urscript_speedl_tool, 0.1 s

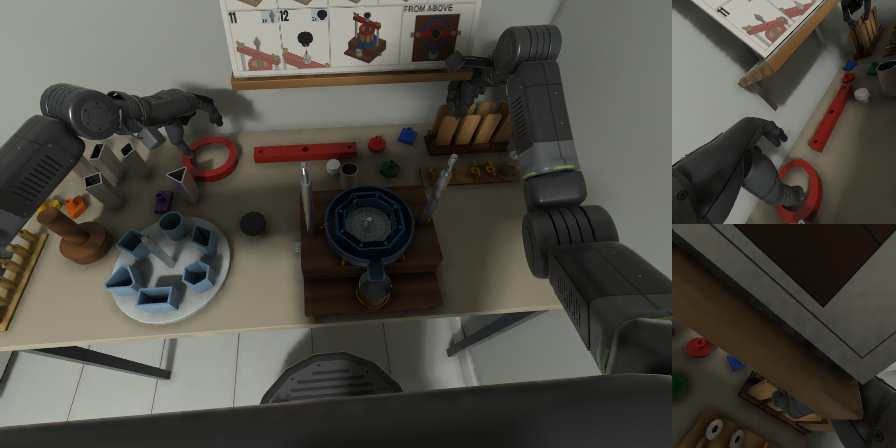R 273 484 592, 0 100 0, -9 0 100, 17, tips 15 31 124, 23 63 126, 6 63 125, -10 40 66, -21 39 60. L -272 473 493, 13 97 22, -50 25 -83, 70, tips 15 -4 124, 23 -89 125, 6 -89 125, -10 -41 65, -22 -39 59. Base. Head -4 57. Camera 623, 0 86 51, 100 0 0

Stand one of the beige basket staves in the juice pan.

speedl(in_tool([0.000, 0.000, 0.000, 0.00, 0.00, 0.00]), a=5) # right
rq_move(208) # right
set_thumb([0.000, 0.000, 0.000]) # right
set_index([0.000, 0.000, 0.000]) # right
set_middle([0.000, 0.000, 0.000]) # right
set_ring([0.000, 0.000, 0.000]) # right
set_little([0.000, 0.000, 0.000]) # right
speedl(in_tool([0.000, 0.000, 0.000, 0.00, 0.00, 0.00]), a=5) # left
rq_move(70) # left
set_thumb([0.000, 0.000, 0.000]) # left
set_index([0.000, 0.000, 0.000]) # left
set_middle([0.000, 0.000, 0.000]) # left
set_ring([0.000, 0.000, 0.000]) # left
set_little([0.000, 0.000, 0.000]) # left
set_base([0.000, 0.000, 0.00])
set_head([0.00, 0.00])
